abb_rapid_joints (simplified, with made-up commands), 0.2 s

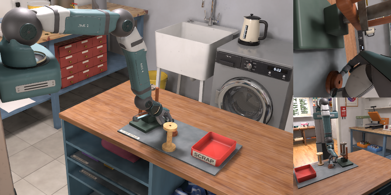R joints -7 89 79 -36 -48, 661 55 31, 38 -41 -83, 73 68 0, 21, tips 15 21 124, 16 69 125, 6 45 63. Torso joints 958. Camera -129 -1059 867, 45 77 -45, 87 -49 3
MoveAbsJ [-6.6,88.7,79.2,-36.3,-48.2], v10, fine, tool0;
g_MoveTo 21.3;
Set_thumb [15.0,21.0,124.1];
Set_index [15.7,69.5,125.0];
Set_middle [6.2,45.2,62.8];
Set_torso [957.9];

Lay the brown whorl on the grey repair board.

MoveAbsJ [-6.7,88.7,79.2,-36.2,-48.1], v10, fine, tool0;
g_MoveTo 21.7;
Set_thumb [14.9,20.0,124.1];
Set_index [15.5,70.5,124.9];
Set_middle [6.3,45.3,62.7];
